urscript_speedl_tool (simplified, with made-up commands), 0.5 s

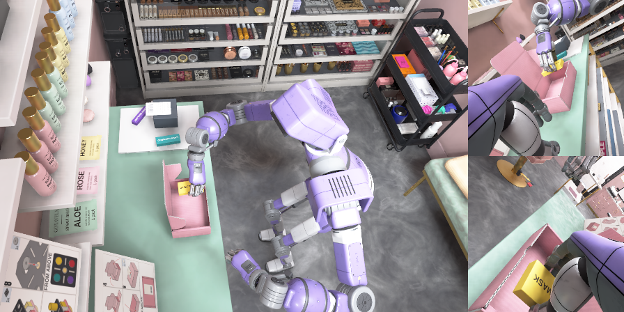R -53 1256 647, -21 98 -4, 23 1 -97, 47, tips 15 14 125, 21 76 126, 4 76 125, -12 75 122. L 119 1200 329, -16 97 20, 60 26 -76, 30, tips 15 -25 124, 21 -69 125, 4 -70 125, -13 -70 122. Base. Camera 2180, 7 84 54, 100 -8 0

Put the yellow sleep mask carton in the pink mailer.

right: speedl(in_tool([-0.006, 0.012, 0.139, 0.00, 0.00, 0.00]), a=5)
right: rq_move(169)
right: set_thumb([0.000, 0.000, 0.000])
right: set_index([0.000, 0.000, 0.000])
right: set_middle([0.000, 0.000, 0.000])
right: set_ring([0.000, 0.000, 0.000])
left: speedl(in_tool([0.000, 0.000, 0.000, 0.00, 0.00, 0.00]), a=5)
left: rq_move(175)
left: set_thumb([0.000, 0.000, 0.000])
left: set_index([0.000, 0.000, 0.000])
left: set_middle([0.000, 0.000, 0.000])
left: set_ring([0.000, 0.000, 0.000])
set_base([0.000, 0.000, 0.000])
